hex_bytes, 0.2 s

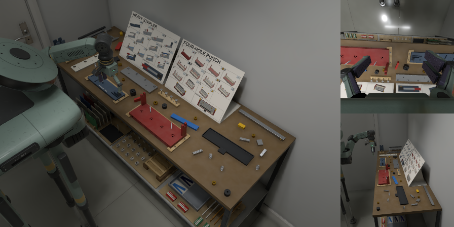R -288 984 1108, 0 100 0, -74 0 68, 120. Base. Camera 1201, 0 73 68, 100 0 0

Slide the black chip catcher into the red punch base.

8008008008008008000018225FC7EC
